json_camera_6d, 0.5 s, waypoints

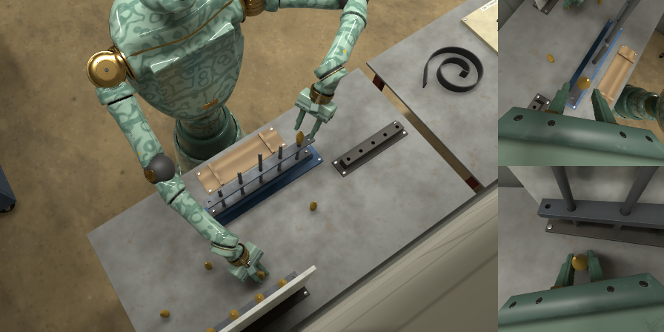R 42 356 1346, 55 62 56, -57 77 -28, 24. L 172 -110 1287, -25 71 66, -80 -53 26, 42. Base. Camera 1394, -4 -37 -93
{"right": {"position": [0.042, 0.356, 1.346], "rotation": [0.608, 0.164, -0.777, -0.571, 0.770, -0.284], "gripper": 0.024}, "left": {"position": [0.172, -0.110, 1.287], "rotation": [-0.540, 0.463, -0.703, -0.803, -0.534, 0.265], "gripper": 0.042}, "base": [0.000, 0.000, 0.000]}

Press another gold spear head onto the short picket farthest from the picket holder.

{"right": {"position": [0.033, 0.318, 1.282], "rotation": [0.615, 0.147, -0.775, -0.550, 0.784, -0.287], "gripper": 0.000}, "left": {"position": [0.188, -0.104, 1.194], "rotation": [-0.515, 0.485, -0.707, -0.823, -0.510, 0.250], "gripper": 0.042}, "base": [0.000, 0.000, 0.000]}
